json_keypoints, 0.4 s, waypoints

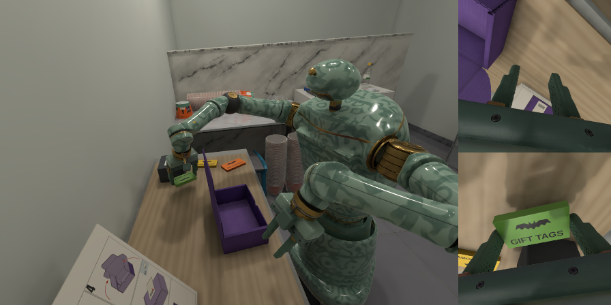R 690 -208 68, 5 -24 -97, 98 22 0, 89. L 558 249 113, 46 -19 -87, -7 97 -25, 41. Base. Camera 768 559 567, -30 -83 -47, -92 38 -6
{"right": {"points": [683.8, -179.8, 184.3, 637.1, -220.5, 67.9, 743.4, -196.3, 67.9]}, "left": {"points": [502.9, 272.6, 216.9, 555.7, 278.7, 105.1, 559.9, 220.0, 120.5]}, "base": [0.0, 0.0, 0.000]}

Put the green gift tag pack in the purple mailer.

{"right": {"points": [668.8, -191.4, 277.8, 631.5, -239.6, 161.4, 729.4, -197.0, 161.4]}, "left": {"points": [502.9, 272.7, 216.9, 555.8, 278.8, 105.1, 560.0, 220.0, 120.5]}}
